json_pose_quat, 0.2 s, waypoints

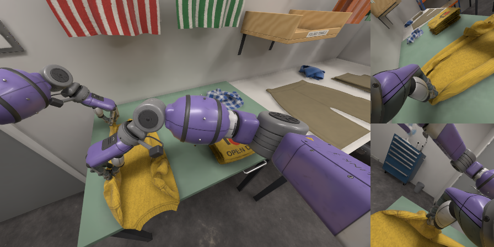R 337 214 883, -11 25 -96, -35 90 27, 0, tips 15 38 125, 22 49 125, 5 50 126, -12 46 122. L 575 327 851, -6 14 -99, -43 89 15, 0, tips 13 -47 123, 21 -47 125, 4 -52 126, -12 -47 121. Base. Head 0 45. Camera 190 0 1230, 71 0 -71, 0 -100 0
{"right": {"position": [0.337, 0.214, 0.883], "rotation": [0.031, 0.186, -0.973, -0.133], "gripper": 0.000, "thumb": [0.015, 0.038, 0.125], "index": [0.022, 0.049, 0.125], "middle": [0.005, 0.050, 0.126], "ring": [-0.012, 0.046, 0.122]}, "left": {"position": [0.575, 0.327, 0.851], "rotation": [0.016, 0.221, -0.972, -0.073], "gripper": 0.000, "thumb": [0.013, -0.047, 0.123], "index": [0.021, -0.047, 0.125], "middle": [0.004, -0.052, 0.126], "ring": [-0.012, -0.047, 0.121]}, "base": [0.000, 0.000, 0.000], "head": [-0.002, 0.784]}

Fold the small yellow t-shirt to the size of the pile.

{"right": {"position": [0.350, 0.183, 0.873], "rotation": [0.043, 0.184, -0.963, -0.191], "thumb": [0.020, 0.073, 0.107], "index": [0.018, 0.026, 0.114], "middle": [0.005, 0.039, 0.120]}, "left": {"position": [0.584, 0.310, 0.845], "rotation": [0.019, 0.221, -0.970, -0.100], "thumb": [0.020, -0.078, 0.106], "index": [0.019, -0.027, 0.115], "middle": [0.005, -0.041, 0.120], "ring": [-0.012, -0.047, 0.122]}}
